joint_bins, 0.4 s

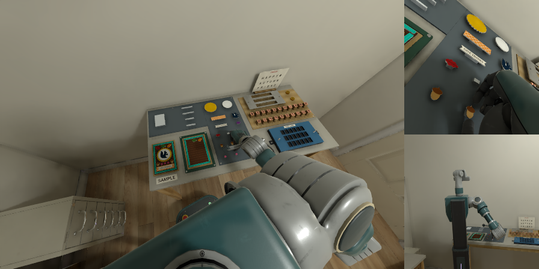R joints -40 29 13 127 11 -54 33, 314 -327 6, 3 -1 -100, 95 -32 3, 15, tips 17 25 106, 17 68 108, 7 43 74, -10 40 66, -21 39 60. Torso joints 787. Base. Head -28 60. Camera 108 -35 667, 44 -23 -87, -46 -89 0

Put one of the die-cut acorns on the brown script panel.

129 128 128 127 128 128 128 41 128 128 128 128 128 128 128 128 128 128 128 128 128 128 128 128 128 128 128 128 128
